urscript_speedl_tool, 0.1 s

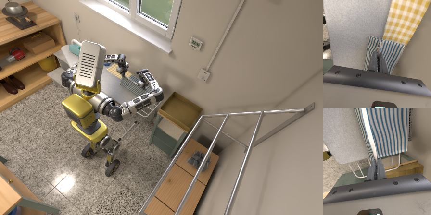R 49 1177 1048, 7 99 10, 56 -12 82, 4. L -149 1176 1181, 7 99 10, 55 -12 83, 4. Base. Camera 2195, 14 80 58, 98 -18 0

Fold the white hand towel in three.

speedl(in_tool([-0.002, 0.152, 0.070, -0.05, 0.00, 0.00]), a=5) # right
rq_move(246) # right
speedl(in_tool([-0.006, 0.149, 0.063, -0.04, 0.00, 0.00]), a=5) # left
rq_move(246) # left
set_base([0.000, 0.000, 0.00])
